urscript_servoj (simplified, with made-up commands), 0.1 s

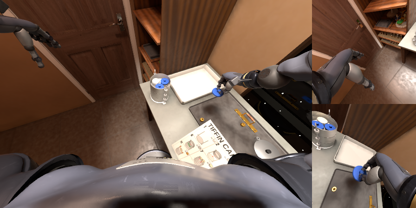R joints -28 147 -14 128 163 15 -24, 455 -335 1054, 1 2 -100, 99 12 1, 3, tips 15 34 124, 16 57 126, 7 45 62, -10 43 56, -22 42 51. L joints 63 78 -30 113 78 -91 28, 480 401 1242, 0 0 -100, -100 0 0, 96, tips 15 12 123, 21 -106 124, 4 -106 125, -13 -107 122, -28 -104 102. Torso joints 789. Base. Camera 117 0 1484, 51 0 -86, 0 -100 0
right: servoj([-0.4837, 2.5687, -0.2496, 2.2338, 2.8488, 0.2618, -0.4235])
right: rq_move(248)
right: set_thumb([0.015, 0.034, 0.124])
right: set_index([0.016, 0.057, 0.126])
right: set_middle([0.007, 0.045, 0.062])
right: set_ring([-0.010, 0.043, 0.056])
right: set_little([-0.022, 0.042, 0.051])
left: servoj([1.0920, 1.3554, -0.5247, 1.9636, 1.3653, -1.5826, 0.4933])
left: rq_move(0)
left: set_thumb([0.015, 0.012, 0.123])
left: set_index([0.021, -0.106, 0.124])
left: set_middle([0.004, -0.106, 0.125])
left: set_ring([-0.013, -0.107, 0.122])
left: set_little([-0.028, -0.104, 0.102])
set_torso([0.789])
set_base([0.000, 0.000, 0.0000])

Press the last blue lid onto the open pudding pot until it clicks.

right: servoj([-0.4676, 2.5607, -0.2523, 2.2304, 2.8443, 0.2413, -0.4196])
right: rq_move(255)
right: set_thumb([0.016, 0.043, 0.120])
right: set_index([0.017, 0.047, 0.122])
right: set_little([-0.021, 0.042, 0.051])
left: servoj([1.0934, 1.3527, -0.5253, 1.9631, 1.3634, -1.5845, 0.4939])
set_base([0.000, 0.000, -0.0004])
